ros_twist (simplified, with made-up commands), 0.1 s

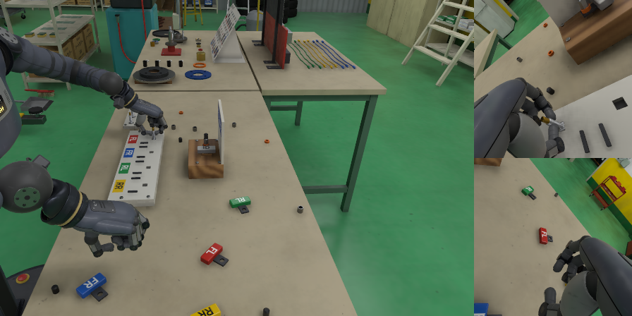R 401 -419 126, 6 1 -100, 96 26 6, 14, tips 17 27 107, 18 67 108, 6 44 74, -10 40 67, -21 39 60. L 482 187 36, 6 1 -100, -100 -3 -6, 0, tips 18 -35 106, 19 -54 108, 7 -45 63, -10 -43 56, -22 -42 51. Base. Camera 475 -925 621, 22 82 -52, 97 -24 3

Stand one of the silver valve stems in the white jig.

right_twist: {linear: {x: 0.000, y: 0.000, z: 0.000}, angular: {x: 0.00, y: 0.00, z: 0.00}}
right_gripper: {position: 0.014}
right_thumb: {thumb_x: 0.000, thumb_y: 0.000, thumb_z: 0.000}
right_index: {index_x: 0.000, index_y: 0.000, index_z: 0.000}
right_middle: {middle_x: 0.000, middle_y: 0.000, middle_z: 0.000}
right_ring: {ring_x: 0.000, ring_y: 0.000, ring_z: 0.000}
right_little: {little_x: 0.000, little_y: 0.000, little_z: 0.000}
left_twist: {linear: {x: 0.000, y: 0.000, z: 0.000}, angular: {x: 0.00, y: 0.00, z: 0.00}}
left_gripper: {position: 0.000}
left_thumb: {thumb_x: -0.001, thumb_y: 0.038, thumb_z: 0.014}
left_index: {index_x: -0.010, index_y: -0.020, index_z: 0.010}
left_middle: {middle_x: 0.000, middle_y: 0.000, middle_z: 0.000}
left_ring: {ring_x: 0.000, ring_y: 0.000, ring_z: 0.000}
left_little: {little_x: 0.000, little_y: 0.000, little_z: 0.000}
cmd_vel: {linear: {x: 0.000, y: 0.000}, angular: {z: 0.00}}
